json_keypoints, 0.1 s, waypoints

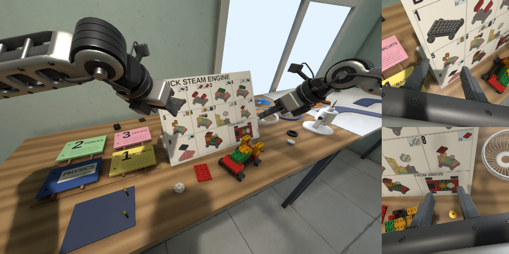R 568 -214 906, 49 41 -77, 64 -77 0, 41. L 455 126 957, 63 -16 -76, -24 -97 0, 56. Base. Camera 128 10 1132, 82 9 -57, 11 -99 0
{"right": {"points": [508.6, -263.9, 998.5, 548.1, -191.1, 906.5, 587.2, -237.7, 906.5]}, "left": {"points": [378.4, 145.4, 1047.9, 445.5, 89.8, 957.1, 463.6, 163.1, 957.0]}, "base": [0.0, 0.0, 0.000]}

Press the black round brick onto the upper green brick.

{"right": {"points": [509.3, -264.2, 998.9, 548.1, -191.2, 906.7, 587.4, -237.6, 906.6]}, "left": {"points": [421.7, 262.3, 1050.5, 501.6, 228.0, 959.6, 498.5, 303.5, 959.8]}}
